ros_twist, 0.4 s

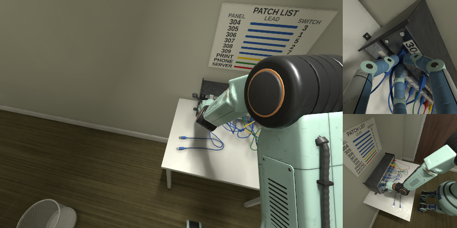R 610 146 173, 84 -6 -54, 17 -92 36, 9, tips 0 -11 148, 13 8 147, -10 5 148. Base. Camera 44 226 758, 61 13 -78, 21 -98 0

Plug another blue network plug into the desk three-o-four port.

twist: {linear: {x: -0.058, y: 0.005, z: 0.029}, angular: {x: 0.00, y: 0.00, z: 0.01}}
gripper: {position: 0.030}
thumb: {thumb_x: 0.000, thumb_y: -0.024, thumb_z: -0.014}
index: {index_x: 0.011, index_y: 0.007, index_z: 0.000}
middle: {middle_x: -0.060, middle_y: 0.041, middle_z: 0.011}
cmd_vel: {linear: {x: 0.001, y: 0.000}, angular: {z: 0.000}}
